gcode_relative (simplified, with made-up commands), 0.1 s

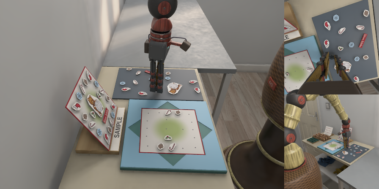R 647 94 47, 0 1 -100, -20 -98 -1, 19. Camera 655 709 495, 6 -78 -63, -100 -8 0

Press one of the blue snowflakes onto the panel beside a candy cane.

G91 G1 X-0.9 Y18.1 Z3.5 A-0.1 B-0.3 C-0.3 S14.0
